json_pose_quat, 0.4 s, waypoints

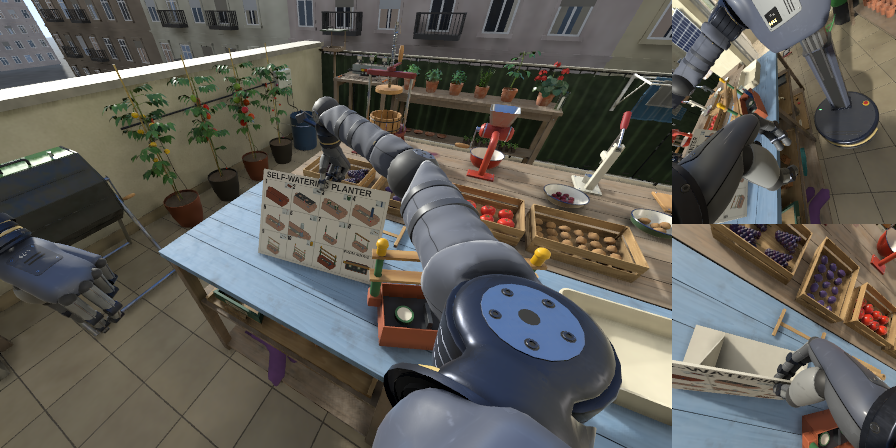R 609 -529 255, -6 49 -87, 6 -87 -49, 0, tips 14 35 125, 22 47 122, 7 51 125, -10 43 56, -22 41 51. L 523 52 315, 0 0 -100, 84 54 0, 31, tips 16 -24 125, 24 -70 126, 6 -70 125, -10 -40 66, -21 -39 59. Base. Head -46 40. Camera 109 -61 682, 53 -55 -65, -72 -69 0
{"right": {"position": [0.609, -0.529, 0.255], "rotation": [0.253, -0.966, -0.035, 0.021], "gripper": 0.000, "thumb": [0.014, 0.035, 0.125], "index": [0.022, 0.047, 0.122], "middle": [0.007, 0.051, 0.125], "ring": [-0.010, 0.043, 0.056], "little": [-0.022, 0.041, 0.051]}, "left": {"position": [0.523, 0.052, 0.315], "rotation": [0.001, 0.477, 0.879, -0.001], "gripper": 0.031, "thumb": [0.016, -0.024, 0.125], "index": [0.024, -0.070, 0.126], "middle": [0.006, -0.070, 0.125], "ring": [-0.010, -0.040, 0.066], "little": [-0.021, -0.039, 0.059]}, "base": [0.000, 0.000, 0.000], "head": [-0.803, 0.706]}

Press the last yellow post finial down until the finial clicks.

{"right": {"position": [0.611, -0.537, 0.248], "rotation": [0.254, -0.967, 0.015, 0.008], "thumb": [0.017, 0.045, 0.121], "index": [0.021, 0.043, 0.120], "middle": [0.006, 0.044, 0.121], "ring": [-0.011, 0.043, 0.056], "little": [-0.021, 0.041, 0.052]}, "left": {"position": [0.522, 0.053, 0.315]}}
